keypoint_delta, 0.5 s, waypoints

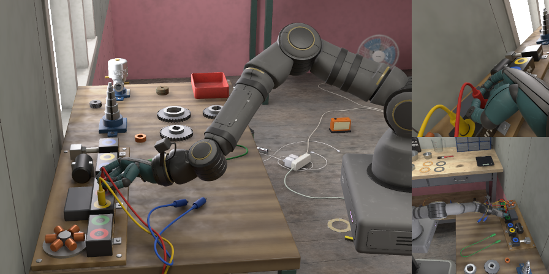R -208 584 1010, -80 34 -49, -51 3 86, 2, tips 18 28 89, 16 48 92, 5 38 53. Camera 645, 0 43 90, 100 0 0

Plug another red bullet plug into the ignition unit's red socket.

R501509498498501504503501496t500516492i503484488m500500500
